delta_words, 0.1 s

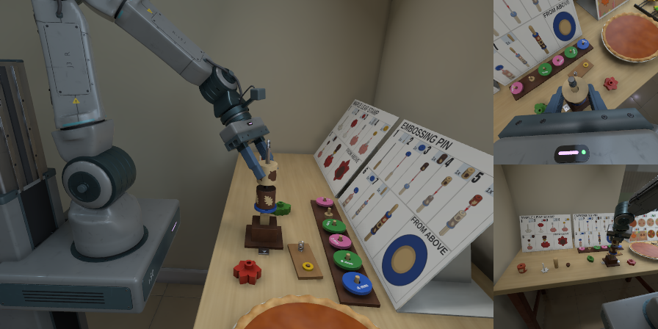R 49 231 603, 51 78 -37, -59 0 -81, 44. Camera 409, 1 34 94, 100 -3 0

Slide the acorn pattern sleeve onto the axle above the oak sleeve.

R down 14 tipaway 0 close 11
